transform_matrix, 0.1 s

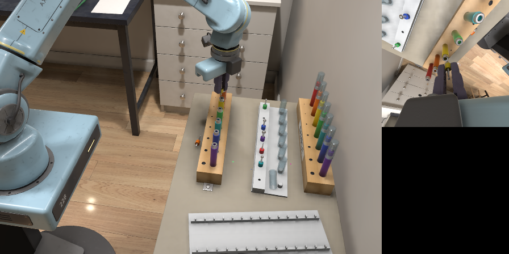R 514 262 144, 0 -1 -100, -68 -74 1, 10. Camera 546 -500 684, -11 74 -67, 99 15 1
matrix: 0.737 -0.676 0.000 0.514 -0.676 -0.737 -0.010 0.262 0.007 0.008 -1.000 0.144; gripper: 0.010

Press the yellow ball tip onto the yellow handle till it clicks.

matrix: 0.737 -0.676 0.000 0.516 -0.676 -0.737 -0.010 0.263 0.007 0.007 -1.000 0.142; gripper: 0.000
